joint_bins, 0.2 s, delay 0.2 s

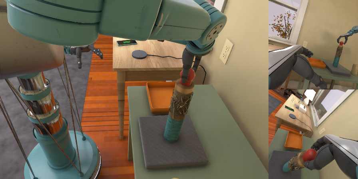R joints 89 84 -104 98 -75 39 152, 437 -427 345, 0 0 -100, 84 54 0, 47, tips 16 16 125, 21 78 126, 4 78 126. L joints -7 32 -45 81 -5 36 78, 273 66 156, 5 -93 -36, -93 9 -36, 96, tips 15 12 123, 21 -106 124, 4 -106 125. Torso joints 454. Base. Camera 57 -758 674, 39 66 -64, 88 -48 4

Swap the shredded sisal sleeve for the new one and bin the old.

124 122 133 114 154 143 82 65 128 128 128 128 127 128 128 127 128 128 128 128 128 128 128 128 255 128 128 128 128 128 128 128 128 128 128 128 128 128
